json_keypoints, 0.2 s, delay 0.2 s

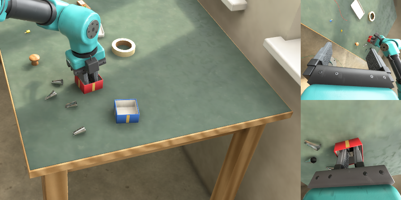R 781 -5 26, 14 3 -99, 98 16 15, 17. L 563 307 257, 61 -15 -78, 36 -83 44, 94. Camera 486 -910 837, 36 64 -68, 91 -39 11
{"right": {"points": [764.2, -9.0, 144.7, 763.2, -7.9, 23.3, 799.2, -1.9, 28.7]}, "left": {"points": [490.1, 325.0, 350.7, 583.2, 259.7, 282.1, 542.6, 353.8, 232.2]}}

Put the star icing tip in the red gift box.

{"right": {"points": [764.2, -9.1, 142.2, 755.8, -9.3, 19.6, 806.9, -0.7, 27.3]}, "left": {"points": [490.2, 325.0, 350.7, 583.3, 259.7, 282.1, 542.7, 353.8, 232.1]}}
